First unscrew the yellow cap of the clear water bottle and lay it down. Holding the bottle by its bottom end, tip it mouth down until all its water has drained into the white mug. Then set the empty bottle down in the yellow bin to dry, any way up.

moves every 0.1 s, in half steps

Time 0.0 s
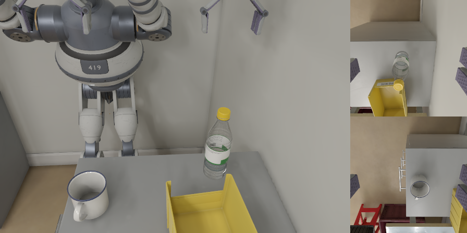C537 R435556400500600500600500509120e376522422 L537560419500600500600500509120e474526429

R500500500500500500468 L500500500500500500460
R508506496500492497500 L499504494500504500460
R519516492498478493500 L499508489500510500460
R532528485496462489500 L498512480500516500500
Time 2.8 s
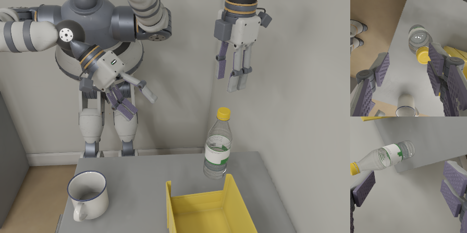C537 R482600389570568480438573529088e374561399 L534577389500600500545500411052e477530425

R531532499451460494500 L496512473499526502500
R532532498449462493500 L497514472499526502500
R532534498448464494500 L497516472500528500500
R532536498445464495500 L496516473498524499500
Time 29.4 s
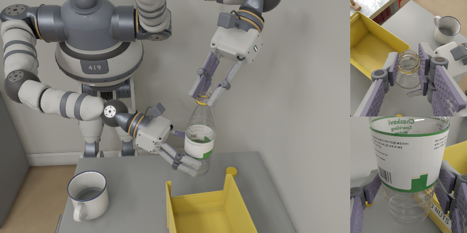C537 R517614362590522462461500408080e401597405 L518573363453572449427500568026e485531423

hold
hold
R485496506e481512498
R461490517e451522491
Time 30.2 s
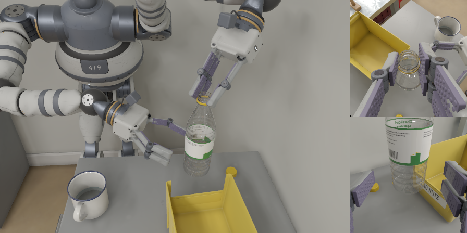C537 R501610369590522461460500408089e383603402 L518573362453572449426500567026e485531423

R453488521e451504497 L508498432500482500500
Re476500498 L512496405500470500500
R496498502 L512494389500462500500
L511496383497458500500
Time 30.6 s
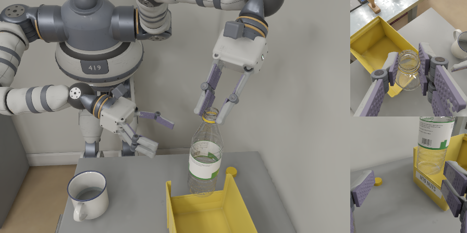C537 R495608371590522462461500408089e377603402 L520572345463573442416499554026e488536420

L512516392497460500500
L511546406496466499500e504554470
L508574432496476499500
L505592458
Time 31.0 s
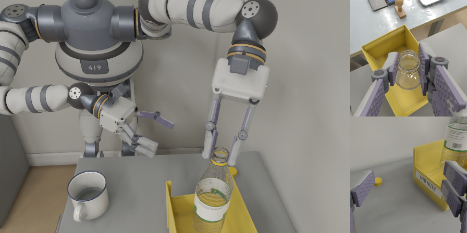C537 R495608371590522462461500408089e377603402 L522580327477573435406500534026e491546414

L503586480497494500500
L502572491
L500546497
L499522502
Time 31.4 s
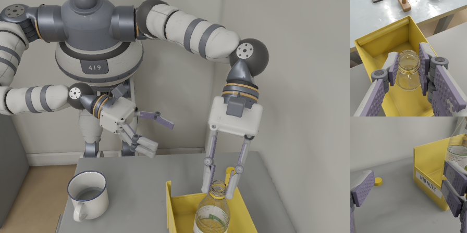C537 R495608371590522462461500408089e377603402 L522594324478572434405500532026e489552412

hold
hold
hold
L500502500500500500540
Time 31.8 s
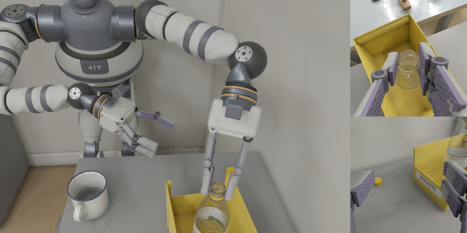C537 R495608371590522462461500408089e377603402 L522595324478572434405500531026e489552412

hold
hold
hold
hold
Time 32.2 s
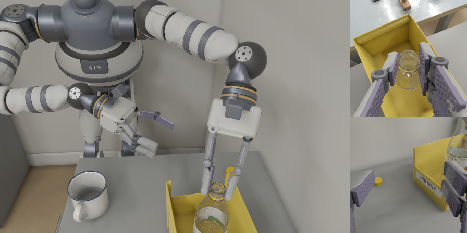C537 R495608371590522462461500408089e377603402 L522595324478572434405500531026e489551412

hold
hold
hold
R500500500
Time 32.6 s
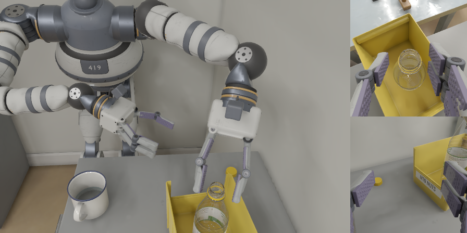C537 R495608371590522462461500408089e377603402 L522595324478572434405500531066e489552412

hold
L503492505
L506480518
L511464532e487480507
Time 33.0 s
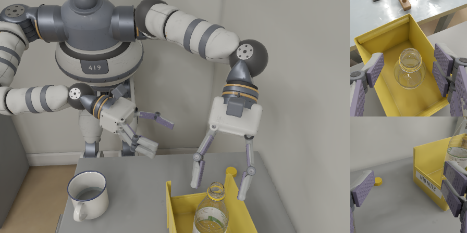C537 R495608371590522462461500408089e377603402 L523594326478572434405500531066e488550412

L513452544e483468515
L517442552e488460518
L518440555e491458521
L517446552
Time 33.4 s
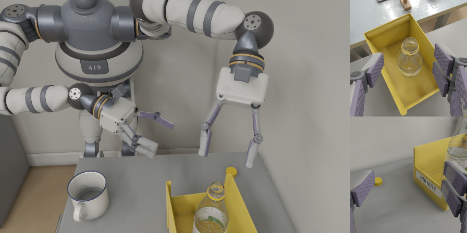C537 R495608371590522462461500408089e377603402 L526583335478571433405500531066e485543416

L513454541
L507472526
L503486512
hold
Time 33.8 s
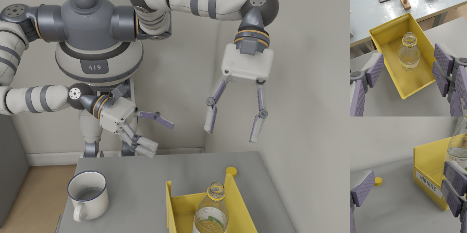C537 R495608371590522462461500408089e377603402 L528576341478571434405500531066e485538418

hold
hold
hold
hold
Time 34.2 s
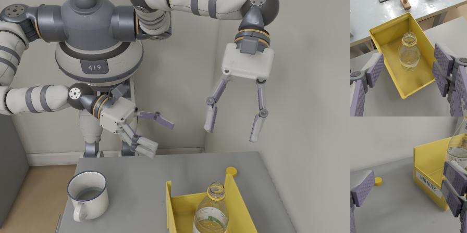C537 R495608371590522462461500408089e377603402 L528576341478572434405500531066e485538418

hold
hold
hold
hold
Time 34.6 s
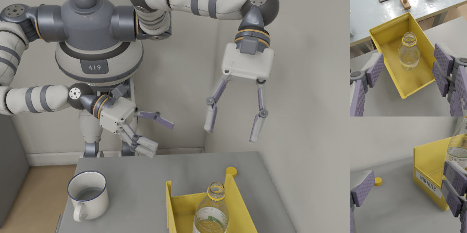C537 R495608371590522462461500408089e377603402 L528576341478572434405500531066e485538418

hold
hold
hold
hold
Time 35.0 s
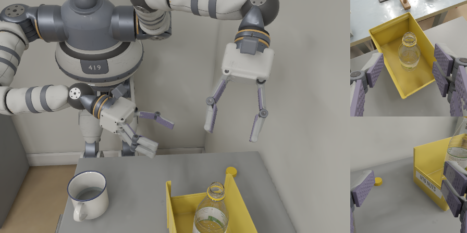C537 R495608371590522462461500408089e377603402 L528576341478572434405500531066e485538418

hold
hold
hold
hold
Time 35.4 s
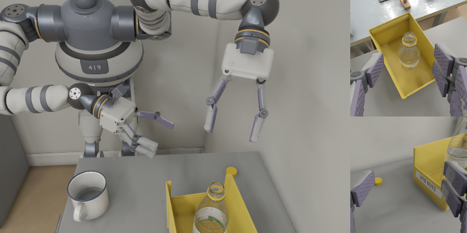C537 R495608371590522462461500408089e377603402 L528576341478572434405500531066e485538418

done
